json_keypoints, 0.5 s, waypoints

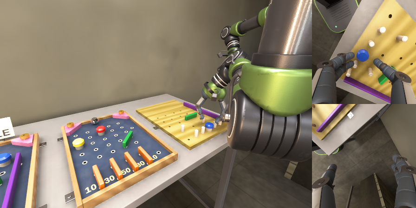R 685 -53 185, 0 0 -100, 100 0 0, 126, tips 0 -75 146, 12 74 147, -12 74 147. L 414 155 60, 0 1 -100, 47 89 1, 45, tips 0 31 146, 12 -30 147, -12 -31 147. Base. Camera -129 412 336, 93 -5 -36, -5 -100 0
{"right": {"points": [685.2, -52.6, 305.0, 611.8, -52.8, 185.3, 757.9, -52.8, 184.8], "thumb": [0.0, -74.8, 145.6], "index": [11.5, 73.6, 146.7], "middle": [-11.5, 73.6, 146.7]}, "left": {"points": [413.5, 154.1, 179.7, 429.0, 183.5, 60.0, 398.8, 126.1, 59.5], "thumb": [0.0, 31.5, 145.7], "index": [11.5, -30.2, 146.6], "middle": [-11.5, -30.7, 146.8]}, "base": [0.0, 0.0, 0.000]}

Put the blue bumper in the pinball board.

{"right": {"points": [685.0, -52.1, 305.2, 611.6, -52.3, 185.4, 757.7, -52.3, 185.0]}, "left": {"points": [414.1, 151.6, 148.1, 429.4, 180.3, 28.1, 399.0, 122.5, 28.2], "thumb": [0.0, 31.7, 145.7], "index": [11.5, -30.1, 146.6], "middle": [-11.5, -31.0, 146.8]}, "base": [0.1, -0.1, 0.000]}
